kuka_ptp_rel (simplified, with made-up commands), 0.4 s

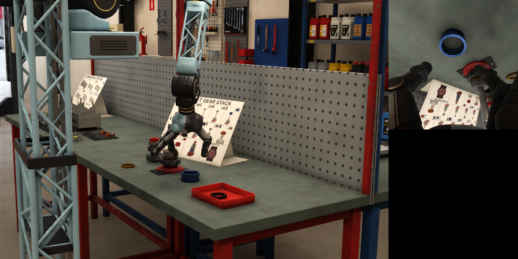R joints -24 68 -11 134 -32 -44 -97, 464 156 113, 20 30 -93, -83 56 0, 86, tips 0 -56 176, 30 124 157, 0 54 178, -30 125 157. Torso joints 872. Camera -356 -1657 544, 41 89 -17, 91 -42 1

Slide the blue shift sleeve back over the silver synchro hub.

PTP_REL {A1 -0.15, A2 4.15, A3 0.07, A4 -3.99, A5 -0.82, A6 1.15, A7 -0.91}
GRIP(86.7)
